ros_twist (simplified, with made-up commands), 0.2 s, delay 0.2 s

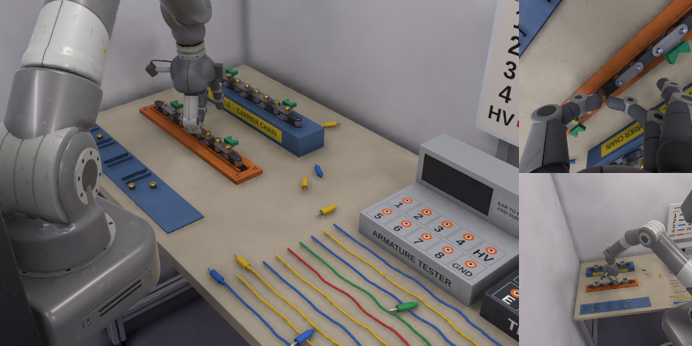R 627 286 852, 6 4 -100, 86 50 7, 6, tips 0 -17 159, 30 95 176, 0 12 160, -30 96 176. Camera -289 -621 1557, 65 52 -55, 61 -79 -3

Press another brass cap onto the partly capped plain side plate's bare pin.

twist: {linear: {x: 0.001, y: -0.004, z: -0.038}, angular: {x: 0.00, y: 0.00, z: 0.00}}
gripper: {position: 0.000}
thumb: {thumb_x: 0.000, thumb_y: 0.000, thumb_z: 0.000}
index: {index_x: 0.000, index_y: 0.000, index_z: 0.000}
middle: {middle_x: 0.000, middle_y: 0.000, middle_z: 0.000}
ring: {ring_x: 0.000, ring_y: 0.000, ring_z: 0.000}
